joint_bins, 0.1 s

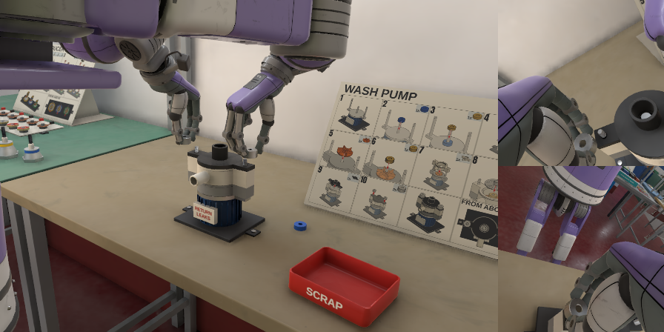R joints 95 17 -93 55 120 -100 -116, 468 -74 175, 0 0 -100, -91 42 0, 18, tips 15 30 124, 24 63 125, 6 62 125, -11 43 56. L joints 92 36 -93 119 42 -90 97, 453 79 175, 0 0 -100, -98 -21 0, 18, tips 14 -29 124, 24 -60 126, 6 -63 125, -11 -43 55. Torso joints 521. Base. Camera -167 -525 416, 77 55 -33, 59 -81 3

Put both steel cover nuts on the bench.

128 143 125 143 132 146 149 7 128 128 128 128 128 128 128 128 128 128 128 128 127 147 123 142 123 147 109 6 128 127 128 128 128 128 128 128 128 128 128 128 128 128 128 128
